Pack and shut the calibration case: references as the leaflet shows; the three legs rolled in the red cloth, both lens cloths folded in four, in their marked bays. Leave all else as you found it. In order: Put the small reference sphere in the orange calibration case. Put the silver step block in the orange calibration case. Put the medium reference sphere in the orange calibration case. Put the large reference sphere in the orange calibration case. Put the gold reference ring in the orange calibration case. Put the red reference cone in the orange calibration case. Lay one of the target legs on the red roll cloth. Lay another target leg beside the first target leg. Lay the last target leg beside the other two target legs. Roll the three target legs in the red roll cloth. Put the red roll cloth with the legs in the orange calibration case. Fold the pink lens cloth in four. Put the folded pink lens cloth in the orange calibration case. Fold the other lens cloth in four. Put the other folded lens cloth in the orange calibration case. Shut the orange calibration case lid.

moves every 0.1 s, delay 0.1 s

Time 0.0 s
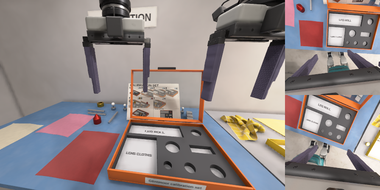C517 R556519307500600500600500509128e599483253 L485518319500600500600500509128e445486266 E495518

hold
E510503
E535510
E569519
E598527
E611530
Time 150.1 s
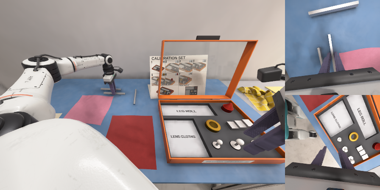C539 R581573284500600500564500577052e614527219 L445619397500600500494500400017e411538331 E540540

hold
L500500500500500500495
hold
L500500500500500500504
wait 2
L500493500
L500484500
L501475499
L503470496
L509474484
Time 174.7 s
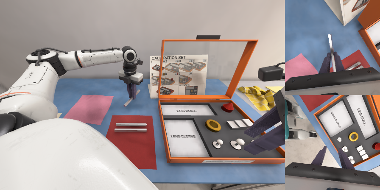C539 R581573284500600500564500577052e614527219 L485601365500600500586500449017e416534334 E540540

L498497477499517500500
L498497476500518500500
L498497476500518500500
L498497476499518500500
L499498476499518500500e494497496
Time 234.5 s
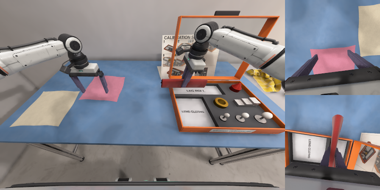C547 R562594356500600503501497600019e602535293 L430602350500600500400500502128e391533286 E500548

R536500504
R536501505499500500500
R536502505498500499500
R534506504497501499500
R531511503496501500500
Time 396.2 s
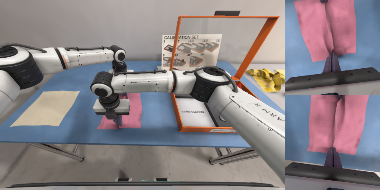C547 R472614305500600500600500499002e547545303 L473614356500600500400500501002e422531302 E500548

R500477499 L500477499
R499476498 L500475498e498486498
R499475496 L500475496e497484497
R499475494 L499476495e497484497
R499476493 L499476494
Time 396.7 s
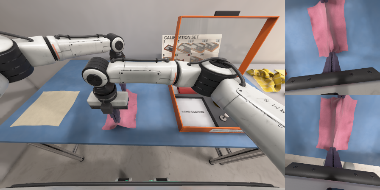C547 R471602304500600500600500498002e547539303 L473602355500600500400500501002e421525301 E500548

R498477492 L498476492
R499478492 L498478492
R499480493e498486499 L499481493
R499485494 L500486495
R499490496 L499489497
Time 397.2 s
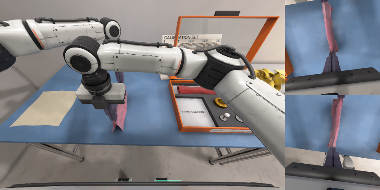C547 R471589300500600500600500499002e546532303 L472590351500600500400500501002e418518299 E500548

R500495498 L499494498
hold
hold
hold
hold
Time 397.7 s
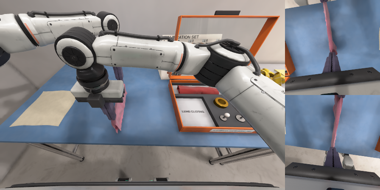C547 R471586299500600500600500499002e545530303 L472587350500600500400500501002e417517298 E500548

hold
hold
hold
hold
hold
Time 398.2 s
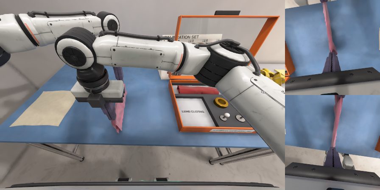C547 R471586299500600500600500499002e545530303 L472587350500600500400500501002e417517298 E500548

hold
hold
hold
hold
hold
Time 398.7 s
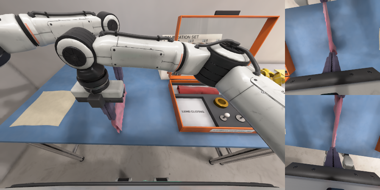C547 R471587299500600500600500499002e545530303 L472587350500600500400500501002e417517298 E500548

hold
hold
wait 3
R502502500 L502503500
R504505500 L505505500
R508508500 L508507501
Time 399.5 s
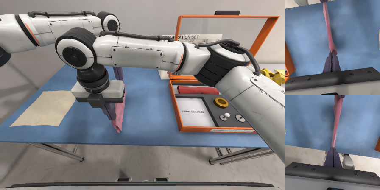C547 R471587299500600500600500499002e546530303 L472587350500600500400500501002e417517298 E500548

R511509500500500501500 L511509501
R513509500 L514510500500500501500
R516508500500500501500 L516508499500500502500
R518506500500500501500 L518506499500500502500e518499504
R518504500499500502500 L518504500500500502500
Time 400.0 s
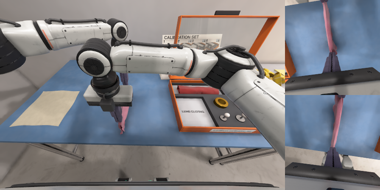C547 R477591299498600500600502499002e553533304 L478592350499600500400499501002e423519301 E500548

R518503499499500502500 L518503500501500502500
R518503499500500502500 L518504500
R518504500 L518505500500500502500
R517506500500500501500 L517506499500500502500
R517509500499500502500 L517508500500500502500
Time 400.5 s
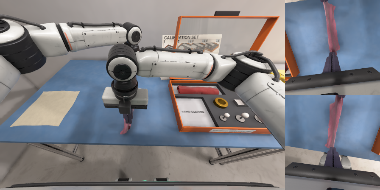C547 R487594299495600500600505499002e565536305 L488594350495600500400495501002e434520303 E500548

R516510499499500502500 L516509500500500502500
R515510500500500502500 L515511500501500502500
R515511500500500502500 L515511500501500502500
R515512499500500502500 L514511500500500502500
R514513500500500502500 L514513500500500502500e521505499
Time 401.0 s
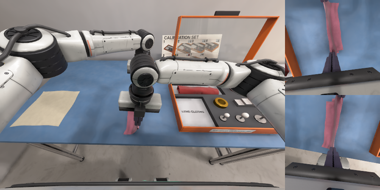C547 R496599299491600500600509499002e577541303 L497599350491600500400491501002e445524303 E500548

R513514500500500502500 L513514500
R512514500 L512513500501500501500
R511514500500500501500 L511514500500500502500
R511514500500500502500 L512515500500500502500
R512515500 L512515500501500502500
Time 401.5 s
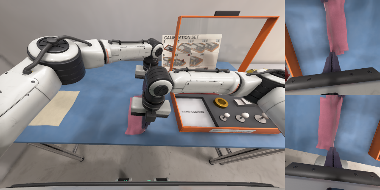C547 R503606299488599500599512499002e587546300 L504606350488599500401488501002e455529303 E500548

R512515499500500502500 L512515500
R510513499 L511513500500500501500
R510511500500500501500 L509511500500500501500
R508508500 L508508500
R506505500e507499497 L507505500
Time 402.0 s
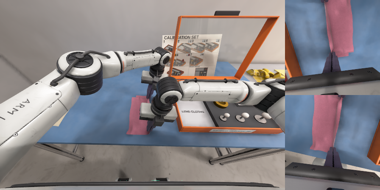C547 R509614298485599500599515499002e595550295 L510614349485599500401485501002e465535300 E500548

R504503500 L504503500
R501501500
hold
hold
hold
hold
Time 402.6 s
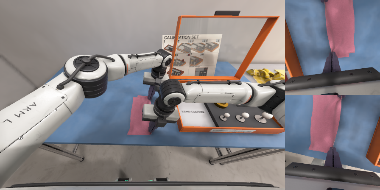C547 R511616298485599500599515499002e597550295 L512616349485599500401485501002e468536300 E500548

hold
L500501501
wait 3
R500500500 L500499500
R500496500 L501496500
R501492500500500499500 L501492500500500499500
R502487500500500497500 L502486500500500497500
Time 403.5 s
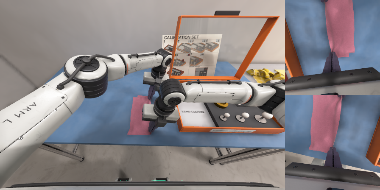C547 R511615298484599500599516499002e597550295 L512615350485599500401485501002e468536299 E500548

R501482500500500497500 L501482501500500497500
R502478500500500496500 L502479500500500496500
R504477500500500496500 L503477500500500496500e490484502
R503476500500500496500 L503476500500500496500e494484502
R503477500499500496500 L504476500499500496500e495487500
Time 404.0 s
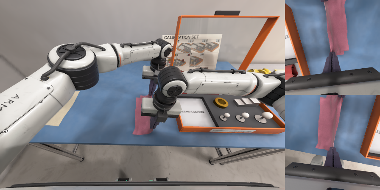C547 R512605298490600500600510499002e594544297 L513605350491600501400491501002e462530301 E500548

R504477500499500496500 L504476500499500496500
R505477500500500496500 L504477500500500497500
R505478500500500497500 L504479500500500497500
R505481499500500497500 L505481499500500497500
R504486500 L504485500500500498500
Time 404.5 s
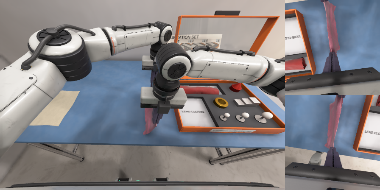C547 R515592298497600500600503499002e591536299 L516592350498600500400498501002e460523301 E500548

R502490500500500498500 L503490500
R502495500 L502496500
R500498500 L501499500
L500500500500500499500
hold
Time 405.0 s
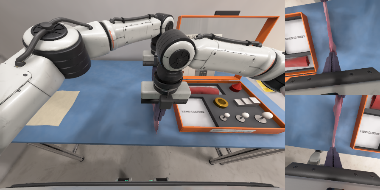C547 R516587298500600500600500499002e590532299 L517587349499600500400499501002e460521300 E500548

hold
hold
L500500500
R500501500
hold
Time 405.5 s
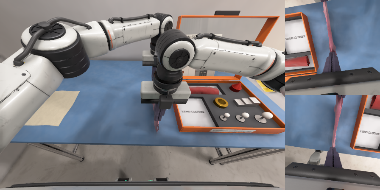C547 R516587298500600500600500499002e590532299 L517587350500600500400500501002e460521301 E500548

hold
hold
hold
hold
hold
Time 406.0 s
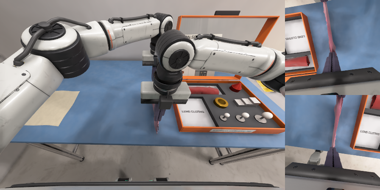C547 R516587298500600500600500499002e590533299 L517587350500600500400500501002e460521301 E500548

R497502500 L497502500
R494504500 L494504500
R490507500 L490507500
R488508500 L487508500
R485508500500500499500 L485508501500500499500e480499503
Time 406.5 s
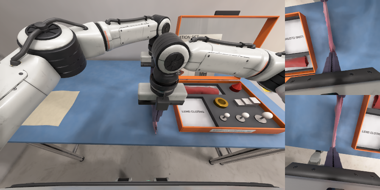C547 R513589298500600500600500499002e587533300 L514589350500600500400500501002e456522301 E500548

R483507500500500498500 L483508501500500498500e477498503
R481506500500500498500 L481506500499500498500
R481504500500500498500 L481504500499500497500
R481504500500500498500 L481504500
R481505501500500498500 L481505500500500498500
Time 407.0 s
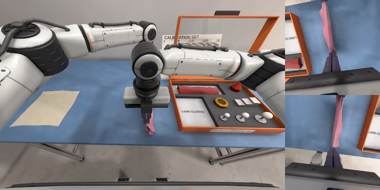C547 R504593298504600500600496499002e576534303 L505593350504600500400504501002e444522303 E500548

R483508501500500498500 L483507500500500498500
R484510500500500498500 L483509501500500498500
R484511500e480500501 L484511501500500498500
R484511500501500498500 L484512500500500498500
R484511500501500498500 L485512500500500497500e481504498
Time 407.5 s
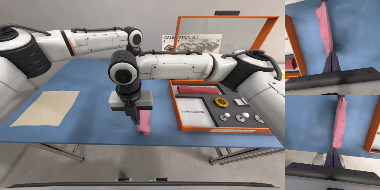C547 R494597298508600499600492499002e564535305 L495597350508600500400508501002e432524303 E500548

R485513500500500498500 L485512500e482504497
R486514500500500498500 L486513500500500498500e485506498
R487514501500500498500 L487515500499500497500e486507498
R487514501500500498500 L487515500499500497500e485509497
R488515500500500498500 L488515500500500497500e485510497
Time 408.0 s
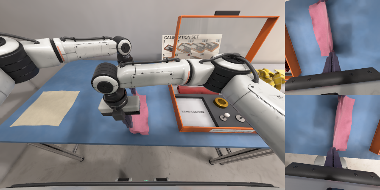C547 R486604299513599500599487499002e553537304 L487605350512599500401512501002e422527302 E500548

R488515500500500498500 L488515501e486509496
R488515500500500498500 L488515501500500498500e487508496
R489515500501500498500 L489514500500500498500
R490513500 L490513500
R492509500500500500500 L492510500
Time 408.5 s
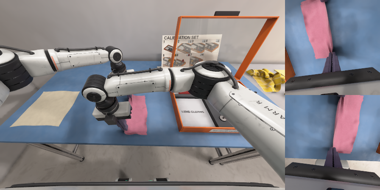C547 R480613299517599500599483498002e543541302 L481613350517599499401517501002e415533300 E500548

R494505500 L494506500
R496503500 L497503500
R499501500
hold
hold
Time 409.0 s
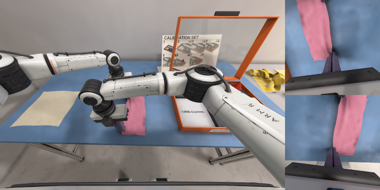C547 R477616299517599500599483498002e540543301 L478616350517599499401517501002e413534299 E500548

R500500500500500499512 L499500500500500500512
R499499500500500500522 L499499500500500500522
R497499500 L497499500
R495499500500500502513 L495499500500500502511
R494499500500500503500 L494499500500500503500
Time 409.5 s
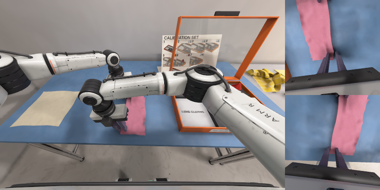C547 R476616299517599500599483498024e540543301 L477616350517599499401517501024e413534299 E500548

R495500500500500504500 L495500500500500504500
R496500500500500504500 L496500500500500504500
R497500500500500503500 L497500500500500503500
R495500500500500503500 L495500500500500503500
R492500500500500504500 L493500500500500504500
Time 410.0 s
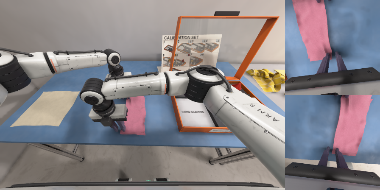C547 R474616299511599500599489498026e541544302 L475616350511599500401511501025e414533300 E500548

R491499500500500505500 L492498501500500505500
R492496500500500505503 L492496501500500505503
R494490500500500505500 L493491500500500505500
R496486501500500504500 L495487499500500504500
R498490501 L498490499
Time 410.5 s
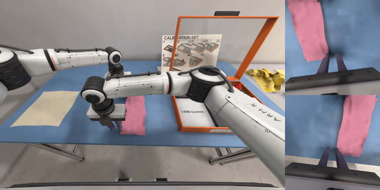C547 R470614299502600500600498498029e543544302 L471614350502600500400502501029e416531300 E500548

L500496500500500501500
R500500500500500500500
hold
hold
hold
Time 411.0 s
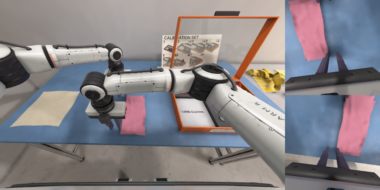C547 R469611299500600500600500498029e544543302 L470611350500600500400500501028e416529300 E500548

R503498500500497500500 L499499499500497500500e499496499
R507496501500494500505 L498496499500494500503e499494499
R511493502500491500500 L497492499500491500500
R514491502500488500509 L496491498500488500504
R517490502500485500500 L495490497500485500500
